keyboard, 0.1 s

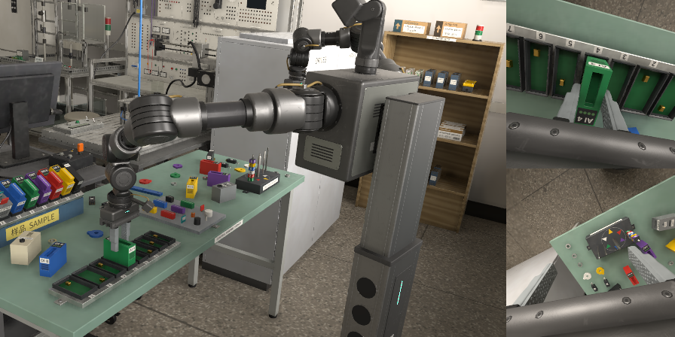R 205 407 2094, 0 100 0, -65 0 -76, 110. L -314 685 1300, 0 100 0, -46 0 -89, 32. Base. Camera 761, 3 31 95, 100 -9 0

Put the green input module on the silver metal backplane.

L> f4 x9
